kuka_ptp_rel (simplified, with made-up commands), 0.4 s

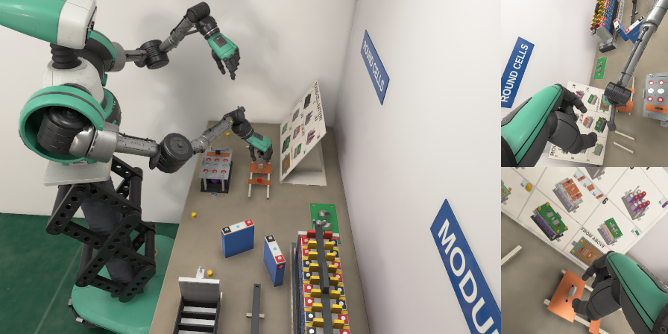R joints 60 -4 -72 50 17 -71 74, 597 53 864, 0 0 -100, 97 -26 0, 22, tips 15 21 125, 15 73 126, 7 43 74, -10 40 66, -22 39 60. L joints 62 43 -31 111 72 -92 -16, 488 154 1190, 22 13 -97, -49 87 0, 24, tips 15 -20 125, 15 -74 126, 7 -44 74, -10 -40 66, -21 -39 59. Torso joints 338. Base. Camera 322 -1040 1785, 16 74 -65, 98 -20 1

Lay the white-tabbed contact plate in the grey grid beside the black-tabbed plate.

R: PTP_REL {A1 1.37, A2 -1.31, A3 -5.98, A4 -4.56, A5 3.70, A6 4.04, A7 2.97}
R: GRIP(10.6)
R: SET_thumb({thumb_x 0.0, thumb_y 7.6, thumb_z 0.0})
R: SET_index({index_x 0.1, index_y -10.0, index_z 0.1})
L: PTP_REL {A1 0.30, A2 -0.08, A3 0.04, A4 -0.01, A5 0.09, A6 -0.23, A7 0.11}
L: GRIP(24.1)
SET_torso({t1 -1.6})
